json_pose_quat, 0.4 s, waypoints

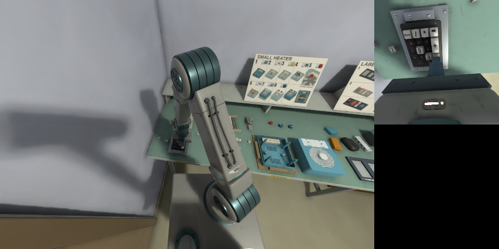R 377 182 48, 0 0 -100, -14 -99 0, 0. Base. Camera -4 150 767, 60 1 -80, 1 -100 0
{"arm": {"position": [0.377, 0.182, 0.048], "rotation": [0.001, -0.998, 0.068, 0.001], "gripper": 0.000}, "base": [0.000, 0.000, 0.000]}

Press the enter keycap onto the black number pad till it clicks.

{"arm": {"position": [0.381, 0.137, 0.071], "rotation": [0.000, -1.000, 0.015, 0.001], "gripper": 0.033}}
